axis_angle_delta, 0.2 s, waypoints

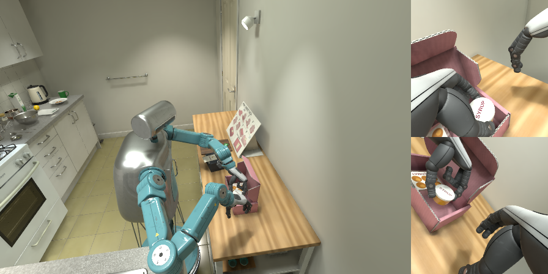R 440 -302 131, 0 0 -100, 97 25 0, 66, tips 15 6 124, 21 87 126, 4 87 125. L 475 -174 107, -24 -44 -86, -92 38 7, 23, tips 14 -20 124, 15 -71 125, 6 -45 63. Base. Camera 268 -893 911, 7 85 -52, 99 -13 -6

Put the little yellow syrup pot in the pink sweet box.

right position: 0.1 0.0 0.0; gripper: 6.6; thumb: 0.0 0.0 0.0; index: 0.0 0.0 0.0; middle: 0.0 0.0 0.0
left position: 1.8 0.0 -3.0; gripper: 0.8; thumb: 0.0 -1.1 -0.2; index: 0.1 1.2 -0.3; middle: 0.0 0.0 0.0
